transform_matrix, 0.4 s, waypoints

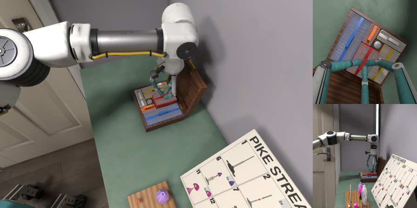R 613 -648 71, -4 7 -100, 85 52 0, 3, tips 0 -13 199, 5 2 198, -4 2 198. Base. Camera 206 -689 645, 52 9 -85, 19 -98 1
matrix: -0.520 0.853 -0.042 0.613 0.851 0.521 0.068 -0.648 0.080 -0.001 -0.997 0.071; gripper: 0.003; thumb: 0.000 -0.013 0.199; index: 0.005 0.002 0.198; middle: -0.004 0.002 0.198
base: 0.000 0.000 0.000

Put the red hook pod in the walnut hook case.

matrix: -0.518 0.855 -0.023 0.614 0.854 0.518 0.049 -0.650 0.054 0.005 -0.999 0.057; gripper: 0.002; thumb: 0.000 0.001 0.194; index: -0.005 -0.008 0.193; middle: 0.008 -0.009 0.191
